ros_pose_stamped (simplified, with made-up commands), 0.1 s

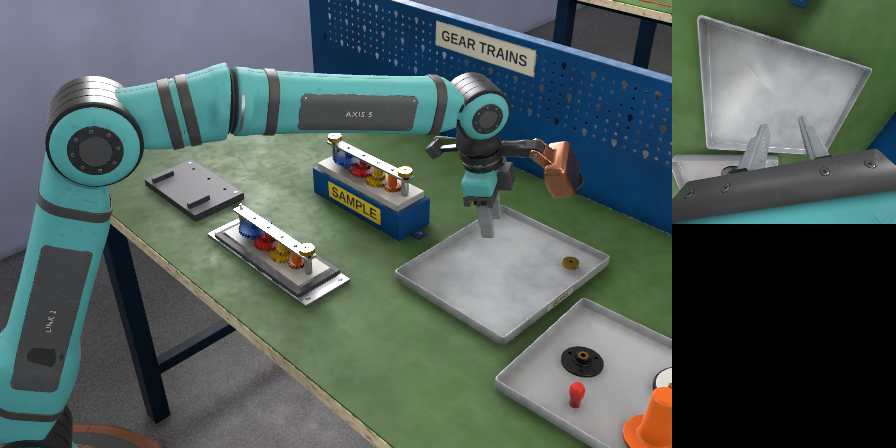R 591 -627 111, 13 -14 -98, 99 6 12, 40. Camera -459 -861 834, 74 37 -56, 42 -91 -5
pose: {position: {x: 0.5911, y: -0.6273, z: 0.1112}, orientation: {x: 0.685, y: 0.722, z: -0.007, w: 0.096}}
gripper: {position: 0.0404}

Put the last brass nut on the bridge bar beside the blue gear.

pose: {position: {x: 0.6211, y: -0.6929, z: 0.1063}, orientation: {x: 0.553, y: 0.833, z: -0.005, w: 0.026}}
